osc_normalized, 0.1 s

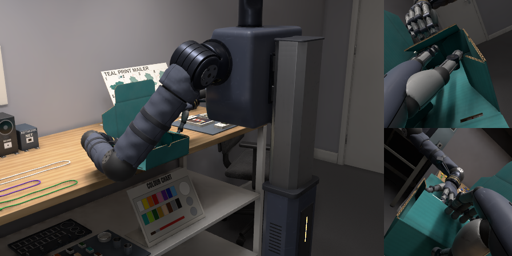R 448 -95 949, -1 52 -85, -1 85 52, 56, tips 15 11 124, 21 83 125, 4 82 125, -12 82 121, -27 85 109. L 445 78 869, -18 -47 -86, -11 88 -46, 48, tips 69 -88 86, 34 -145 94, 6 -157 98, -23 -148 93, -50 -127 78. Base. Camera -639 1066 1418, 62 -73 -28, -76 -65 -1

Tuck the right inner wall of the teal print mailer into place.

[0.027, 0.007, -0.026, -0.156, -0.095, -0.011, -0.17, 0.000, 0.000, 0.000, 0.000, 0.000, 0.000, 0.000, 0.000, 0.000, 0.000, 0.000, 0.000, 0.000, 0.000, 0.000, 0.000, 0.000, 0.000, 0.000, 0.000, 0.000, -0.22, 0.000, 0.000, 0.000, 0.000, 0.000, 0.000, 0.000, 0.000, 0.000, 0.000, 0.000, 0.000, 0.000, 0.000, 0.000, 0.000, 0.000, 0.000]
